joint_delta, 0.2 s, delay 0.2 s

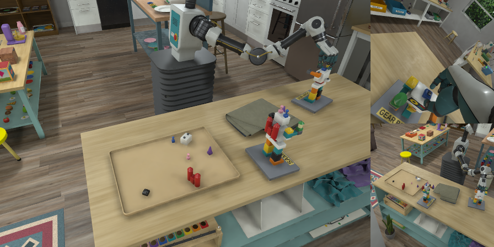R joints 64 41 67 -2 -100 38, 525 -637 232, 1 -1 -100, 36 -93 2, 15, tips 15 26 124, 15 68 125, 7 44 73, -10 41 64, -21 39 58. Torso joints 262. Base. Camera -637 -1500 833, 30 73 -62, 92 -39 -1

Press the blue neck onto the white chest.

R506497494495503498499t500502500i500498500m499500501r500499501l500500501 B500500500
